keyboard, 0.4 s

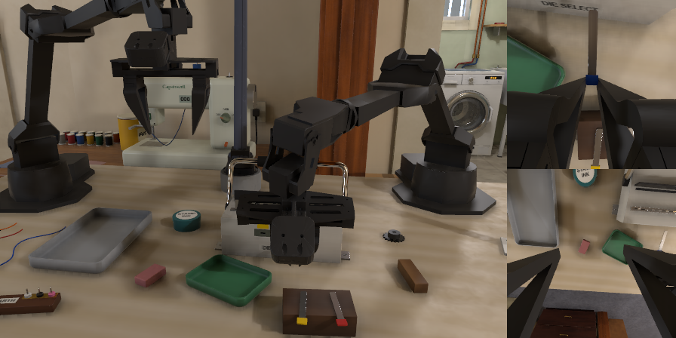R -128 125 617, -1 100 3, 100 1 -3, 66. L 58 300 520, 5 96 27, 99 -1 -12, 11. Camera 349, 0 30 95, 100 1 0

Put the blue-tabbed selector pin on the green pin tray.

L> a16 r22 k2 q22 l1 x10
